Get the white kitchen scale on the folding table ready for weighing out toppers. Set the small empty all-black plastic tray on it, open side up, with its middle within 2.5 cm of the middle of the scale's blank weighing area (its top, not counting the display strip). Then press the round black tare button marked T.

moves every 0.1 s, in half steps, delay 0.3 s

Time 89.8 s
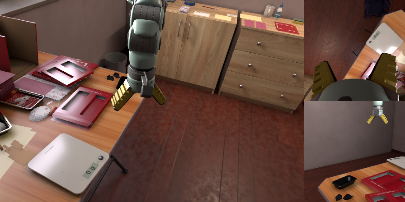C539 R499598363498600495405497468087e503544406

hold
R502504507501496496500
R505512517502490491500e501498508
R506520528504482485500e500498516
R508526535504476480500
R510526539502472476500
R508528545499470476500
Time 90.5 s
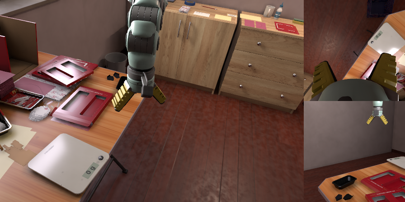C539 R499600366504600497408502461087e503544408

R508526545498468478500
R506526546495468478500
R506522546494466479500
R505522548492466481500
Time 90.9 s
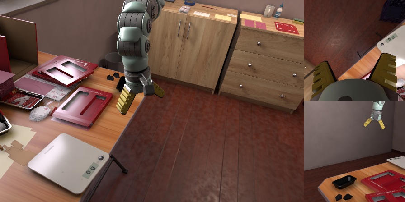C539 R501606375521598500419517443087e501547414

R503524551491464485500
R501524552490464487500
R500526557492464488500
R498524557492462491500
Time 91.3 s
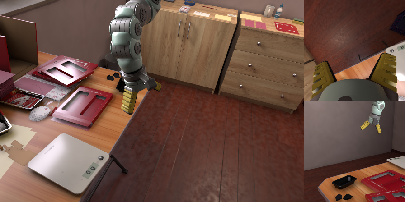C539 R502610384533594501438522425087e498551421

R498526560492462494500
R498528563494462495500
R495528563495462496500
R493526563497460497500
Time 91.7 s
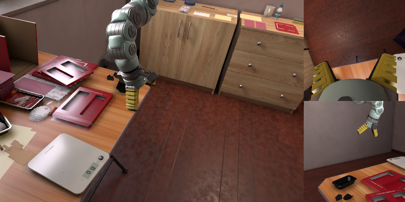C539 R501615396538592504462520410087e496555430

R491526565497460497500
R491526562496460499500e479516545
R490524564497462500500e478516544
R488524562498460499500
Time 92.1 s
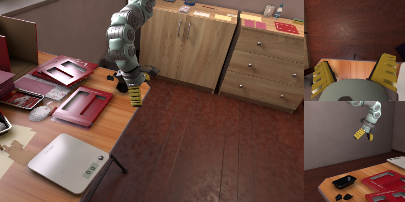C539 R500621409538592512489518402087e493559439

R487522561498460499500
R485522560498460499500
R484522559498462499500
R483520556497462497500
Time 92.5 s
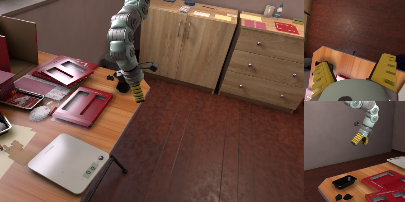C539 R498626421534592521517516403087e489561447

R482518557497462497500
R482518557497460497500
R482518555498460496500
R481518552497462495500
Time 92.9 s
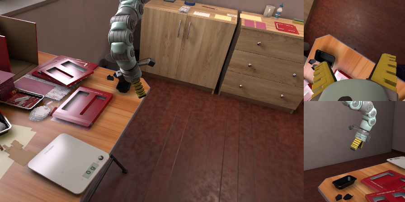C539 R494630433528592528543514411087e484563455

R480516551495462496500
R479516552495462496500
R479516552497460495500e466498529
R477516554497460495500
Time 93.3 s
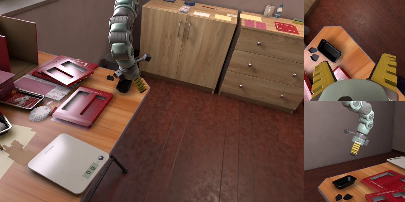C539 R491634444522592533566510426087e479563461

R476516552497462495500
R477514554497462495500
R474514551497462495500
R470514553498460496500
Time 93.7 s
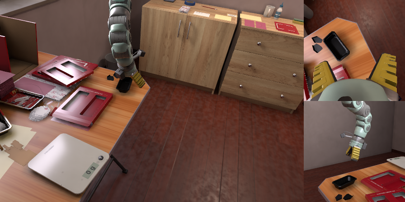C539 R486638455516592536585506447087e473563467

R472512554498462496500
R473510550498464496500
R476506542498470496500
R481506531500478497500
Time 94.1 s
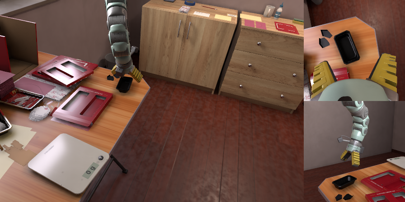C539 R481641465509592538596502472087e468562473

R488504518500486497500
hold
hold
hold
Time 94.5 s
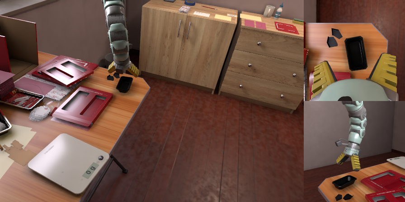C539 R477642472504592539599500489087e466561476

hold
R502502501500500500492
R505514504
R508528509
R508542509e505524478
R508548506e504528473
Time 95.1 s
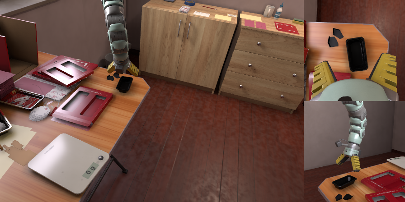C539 R477642473504592539599500489087e466561476

R502546504
R502540501
R500532500
R498524499500500500475
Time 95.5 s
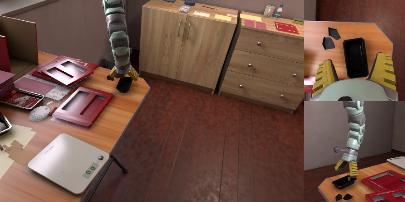C539 R478652474504592539599500489080e467567470

R498516499
R498510499
hold
hold
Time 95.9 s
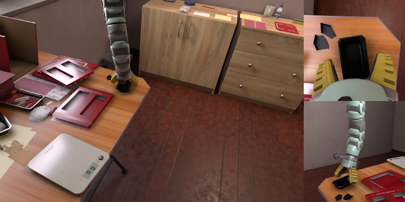C539 R478658474504592539599500489079e469571465

R499500502
hold
hold
hold
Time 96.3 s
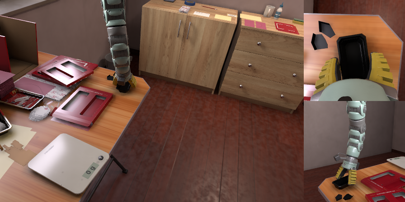C539 R478659474504592539599500489061e469571464

R500486500
R500472500500498500500
R497456497500496500500
R496448489500492500500
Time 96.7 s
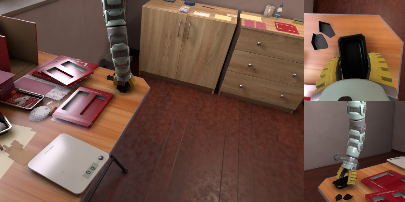C539 R478659474504592539599500489057e469571465

R489446478500484500500
R483454461500472500500
R476466447500462500500
R474480440500458500500e479504462
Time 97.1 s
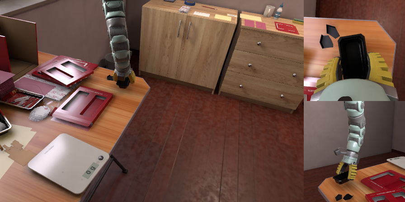C539 R478649473503592539600500493056e466564472

R472490442503458500500
R472494442503458500500
R472496439500458500500
R471496443500458500500
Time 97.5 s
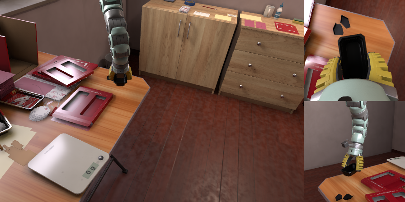C539 R473643463493592538598500519056e463564467

R471496441500458500500
R472494439502458501500
R472494436502460501500
R471494438500460500500
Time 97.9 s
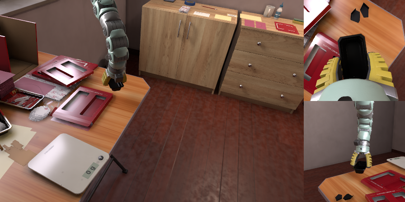C539 R467642451482592535588500547056e459566458

R471494438500460500500
R471494438500458500500
R473494435500458500500
R473492435500460500500
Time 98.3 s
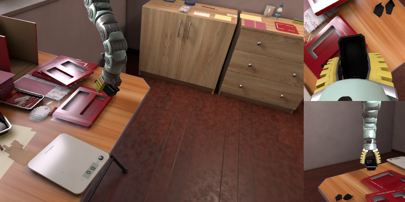C539 R461640438472592529571500570056e456566448

R474492433499460502500
R474492433499460502500
R474494433500458500500
R473492432502458501500
